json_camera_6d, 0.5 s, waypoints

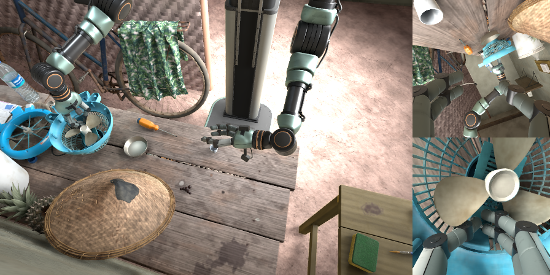R -487 -63 937, 3 54 84, -61 68 -42, 0, tips 0 -8 145, 12 8 146, -12 8 147. L 15 -8 788, -90 -9 43, -43 41 -80, 50, tips 0 34 146, 12 -33 146, -12 -33 147. Camera 1497, -7 -53 -85
{"right": {"position": [-0.487, -0.063, 0.937], "rotation": [0.795, 0.497, -0.347, -0.606, 0.677, -0.418], "gripper": 0.000, "thumb": [0.000, -0.008, 0.145], "index": [0.012, 0.008, 0.146], "middle": [-0.012, 0.008, 0.147]}, "left": {"position": [0.015, -0.008, 0.788], "rotation": [0.103, 0.907, 0.409, -0.433, 0.411, -0.802], "gripper": 0.050, "thumb": [0.000, 0.034, 0.146], "index": [0.012, -0.033, 0.146], "middle": [-0.012, -0.033, 0.147]}}

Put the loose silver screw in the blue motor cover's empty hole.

{"right": {"position": [-0.487, -0.062, 0.938], "rotation": [0.831, 0.454, -0.321, -0.555, 0.711, -0.432], "gripper": 0.000, "thumb": [0.000, -0.008, 0.145], "index": [0.012, 0.008, 0.146], "middle": [-0.012, 0.006, 0.146]}, "left": {"position": [0.016, -0.008, 0.788], "rotation": [0.102, 0.906, 0.410, -0.432, 0.411, -0.802], "gripper": 0.050, "thumb": [0.000, 0.034, 0.145], "index": [0.012, -0.033, 0.146], "middle": [-0.012, -0.033, 0.146]}}
